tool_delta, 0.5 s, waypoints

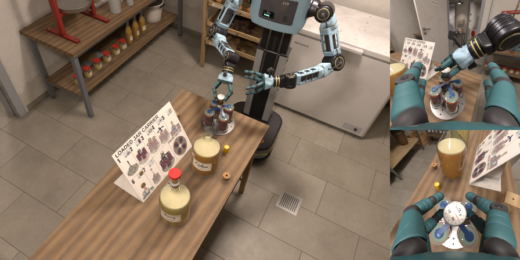R 185 1218 1281, -24 63 -74, -95 -1 30, 38, tips 18 -27 131, 19 27 131, -19 27 131, -19 -27 131. L 322 1143 1322, -99 12 4, 4 0 100, 112, tips 19 66 131, 19 -66 131, -19 -66 131, -19 66 131. Base. Camera 2198, 3 76 65, 100 -4 0

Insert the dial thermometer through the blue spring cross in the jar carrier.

R488500510500500500501t500500500i500500500m500486496r500516495 L500500500i500500500m500500500r500500500 B500500500
